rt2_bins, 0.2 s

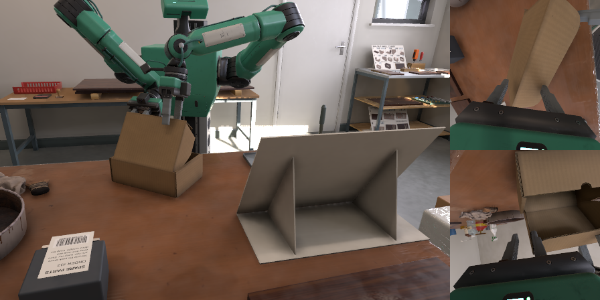R 537 -60 934, 92 -15 -37, 16 99 -1, 28. L 620 92 974, 27 -6 -96, -95 15 -28, 71. Base. Camera 1515 339 1246, -93 -9 -37, -11 99 2

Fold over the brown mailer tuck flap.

0 136 106 125 134 163 128 154 128 128 128 128 128 128 91 128 128 128
